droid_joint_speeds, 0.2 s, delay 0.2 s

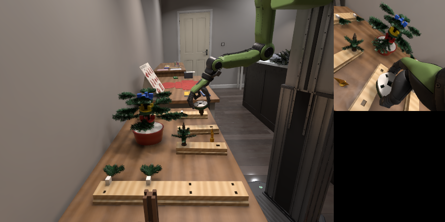R joints -17 10 104 -60 21, 351 -226 873, -16 5 -99, 95 -27 -17, 67, tips 15 5 124, 24 86 126, 6 88 125, -10 43 56. Torso joints 916. Base. Camera 741 652 1170, -21 -92 -32, -97 24 -5

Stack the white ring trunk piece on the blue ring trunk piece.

[0.70, 0.06, -0.17, -0.76, -0.09, 0.46, 0.000, 0.000, 0.000, 0.000, 0.000, 0.000, 0.000, 0.000, 0.000, 0.000, 0.000, 0.000, 0.000, 0.000, 0.000, 0.00]
